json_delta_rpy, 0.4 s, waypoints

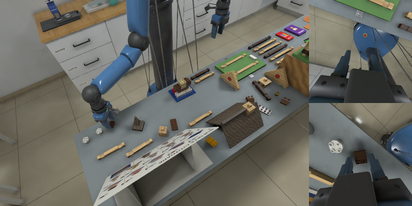R 184 -591 34, 0 0 -100, -66 75 0, 43. L 165 213 151, 0 0 -100, 0 -100 0, 50. Base. Camera 713 -609 750, -52 30 -80, 61 79 -11

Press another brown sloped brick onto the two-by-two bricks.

{"right": {"position": {"x": -0.1, "y": -0.4, "z": -14.0}}, "left": {"position": {"x": 0.1, "y": 0.0, "z": 0.0}}, "base": {"forward": 0.1, "left": 0.1, "turn_left": 0.0}}
